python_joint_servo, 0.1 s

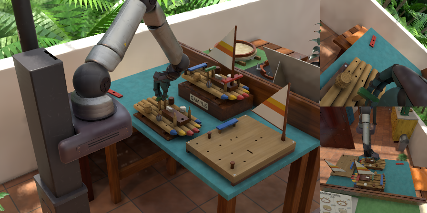R joints -22 59 -8 90 -107 -45 47, 510 251 113, 1 1 -100, -1 100 1, 8, tips 16 35 124, 24 58 125, 7 58 125, -10 43 56, -22 42 51. Torso joints 820. Base. Camera -421 -1022 986, 51 70 -50, 80 -60 -3
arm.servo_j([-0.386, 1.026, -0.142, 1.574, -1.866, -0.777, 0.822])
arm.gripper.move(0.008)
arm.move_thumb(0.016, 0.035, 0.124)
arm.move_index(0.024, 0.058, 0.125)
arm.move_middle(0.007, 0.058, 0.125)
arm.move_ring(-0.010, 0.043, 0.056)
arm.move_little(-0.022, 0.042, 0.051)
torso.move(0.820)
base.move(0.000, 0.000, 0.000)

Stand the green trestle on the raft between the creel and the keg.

arm.servo_j([-0.380, 1.038, -0.138, 1.570, -1.859, -0.774, 0.808])
arm.gripper.move(0.000)
arm.move_thumb(0.017, 0.049, 0.119)
arm.move_index(0.023, 0.051, 0.122)
arm.move_middle(0.006, 0.050, 0.121)
arm.move_little(-0.021, 0.042, 0.051)
